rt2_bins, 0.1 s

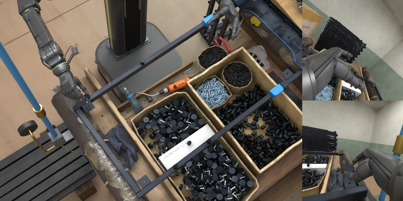R 370 -491 256, 64 34 -68, 74 -49 45, 12, tips 13 21 104, 13 55 105, 6 37 55, -8 35 49, -18 34 45. L 489 17 421, 36 -92 -16, -93 -36 -2, 81, tips 13 10 103, 18 -89 104, 3 -89 105, -11 -90 102, -24 -88 86. Camera 954 -660 1590, -30 25 -92, 58 82 3

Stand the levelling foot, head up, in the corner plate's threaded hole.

0 128 128 123 128 128 128 255 128 128 128 128 128 128 128 128 128 128 128 128 128 128 128 128 128 128 128 128 128 0 128 128 128 128 128 128 128 128 128 128 128 128 128 128 128
